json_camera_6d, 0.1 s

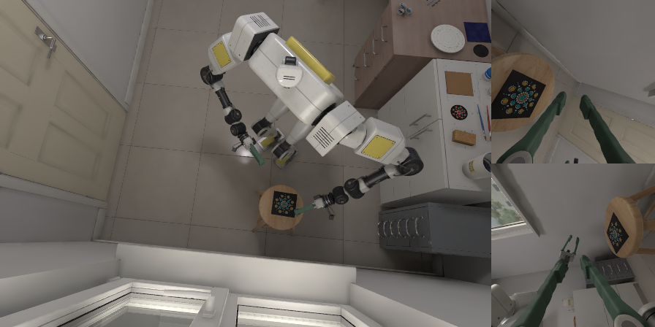R 92 -9 1630, 55 81 -22, 0 26 97, 30. L 298 272 1559, -81 42 41, -47 -5 -88, 30. Camera 2235, 1 -26 -96
{"right": {"position": [0.092, -0.009, 1.630], "rotation": [-0.835, 0.532, -0.140, 0.002, 0.257, 0.966], "gripper": 0.030}, "left": {"position": [0.298, 0.272, 1.559], "rotation": [0.347, 0.906, -0.241, -0.472, -0.053, -0.880], "gripper": 0.030}}

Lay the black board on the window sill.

{"right": {"position": [0.092, -0.002, 1.651], "rotation": [-0.835, 0.532, -0.140, 0.001, 0.256, 0.967], "gripper": 0.030}, "left": {"position": [0.298, 0.278, 1.579], "rotation": [0.348, 0.906, -0.240, -0.472, -0.052, -0.880], "gripper": 0.030}}
